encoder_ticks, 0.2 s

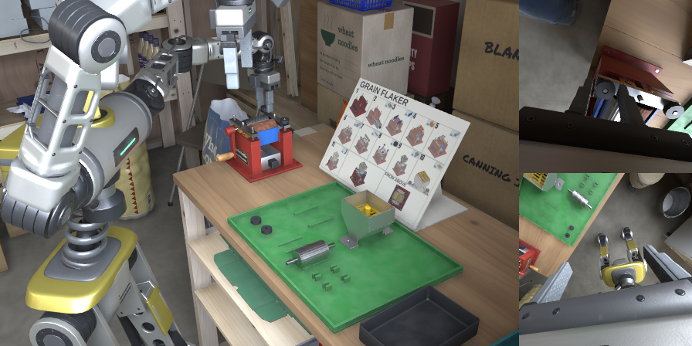R joints 157 -4 -119 61 -19 103 -125, 339 39 506, 0 0 -100, 0 -100 0, 110. L joints 40 97 -49 53 -81 86 6, 250 727 162, 0 0 -100, 74 -68 0, 38. Torso joints 450. Base. Camera 564 -904 817, -18 86 -48, 98 18 -5
3831,2003,695,2745,1833,3219,626,110,2501,3149,1491,2655,1132,3022,2112,38,450,0,0,2048

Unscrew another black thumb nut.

3831,2003,695,2744,1833,3220,626,110,2568,3140,1446,2651,1112,3034,1768,38,450,0,0,2048
